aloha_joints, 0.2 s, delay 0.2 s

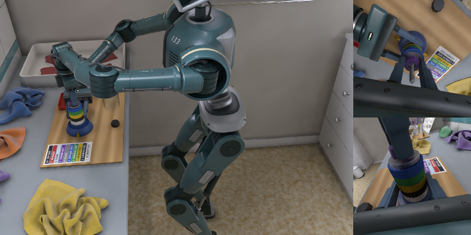R joints 68 28 -96 70 -11 44 -107, 520 25 79, 0 97 -25, 100 0 0, 55. L joints 97 13 -99 74 99 -85 -100, 519 27 154, 0 0 -100, -34 94 0, 30. Torso joints 398. Base. Camera 212 1245 1003, -6 -78 -62, -100 9 -2
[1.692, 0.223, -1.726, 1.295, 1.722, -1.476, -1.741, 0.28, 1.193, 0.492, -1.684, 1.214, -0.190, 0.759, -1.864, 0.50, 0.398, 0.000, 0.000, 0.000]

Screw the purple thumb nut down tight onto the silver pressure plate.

[1.670, 0.224, -1.704, 1.290, 1.692, -1.495, -2.583, 0.19, 1.193, 0.490, -1.683, 1.211, -0.189, 0.761, -1.863, 0.43, 0.397, 0.000, 0.000, 0.000]
